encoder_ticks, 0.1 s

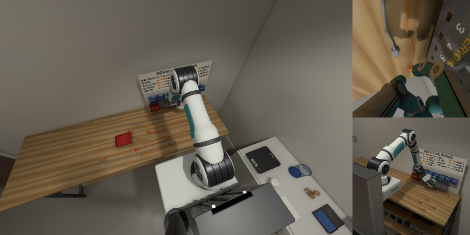R joints 1 59 95 93 -35 -41, 674 -153 89, 32 -58 -75, 37 -66 66, 38, tips 0 28 100, 15 -5 147, 16 22 108, -15 20 107, -15 -5 147. Torso joints 875. Camera 11 164 949, 53 -19 -83, -33 -95 0
2059,2723,3132,3103,1652,1585,38,0,28,100,15,-5,147,16,22,108,-15,20,107,-15,-5,147,875

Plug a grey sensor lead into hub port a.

2064,2768,3035,3291,1569,1526,38,0,28,100,15,-5,147,16,22,108,-15,21,107,-15,-5,147,875
